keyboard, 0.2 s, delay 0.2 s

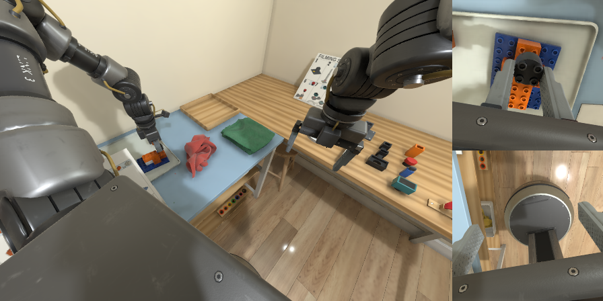R 228 307 257, 0 100 0, 84 0 -54, 110. L -307 492 468, 0 100 0, 56 0 -83, 30. Base. Camera 570, 0 74 67, 100 0 0

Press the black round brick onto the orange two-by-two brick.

L> a1 f8 x30
